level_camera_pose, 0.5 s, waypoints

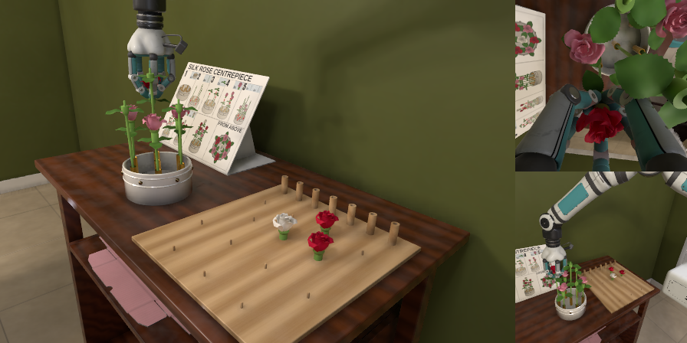R -254 178 945, -5 100 1, -100 -5 -5, 8, tips 0 -13 145, 12 -3 145, 6 10 145, -7 9 145, -12 -4 144. Base. Camera 418, 1 37 93, 100 -3 0
R436545486495600501400495495008t500500500i500500500m500500500r500500500l500500500 B500500500

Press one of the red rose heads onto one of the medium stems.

R436547486495600500400495495030t500529477i462512464m478468463r523469464l536512466
